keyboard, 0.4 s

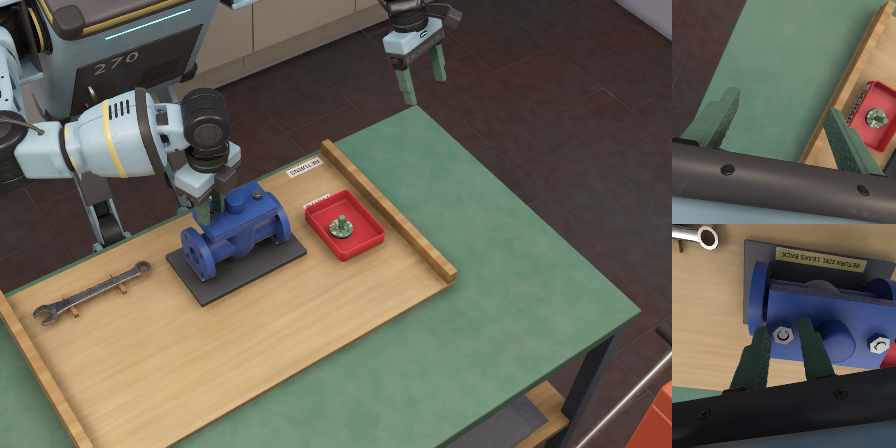R -144 1177 1040, 0 100 -1, 55 1 83, 27. L 224 1115 1309, 31 92 -25, -65 1 -76, 80. Base. Camera 1341, 4 75 66, 100 -5 0

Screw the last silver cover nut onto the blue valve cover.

R> a1 x27
